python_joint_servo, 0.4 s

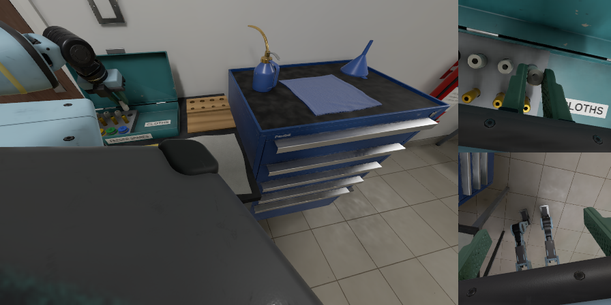R joints 155 20 -84 73 -63 115 -120, 499 -117 346, 1 0 -100, 0 -100 0, 110. L joints 108 138 -79 112 85 -70 43, 152 727 89, 17 35 -92, 91 -42 1, 18. Torso joints 356. Base. Head 54 49. Camera 177 64 394, 38 54 -75, 81 -58 0
right.servo_j([2.697, 0.357, -1.458, 1.267, -1.107, 2.007, -2.095])
right.gripper.move(0.110)
left.servo_j([1.876, 2.417, -1.380, 1.960, 1.478, -1.227, 0.748])
left.gripper.move(0.018)
torso.move(0.356)
base.move(0.000, 0.000, 0.000)
head.move(0.950, 0.852)

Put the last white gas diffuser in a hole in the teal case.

left.servo_j([1.881, 2.415, -1.415, 1.967, 1.458, -1.200, 0.760])
left.gripper.move(0.014)
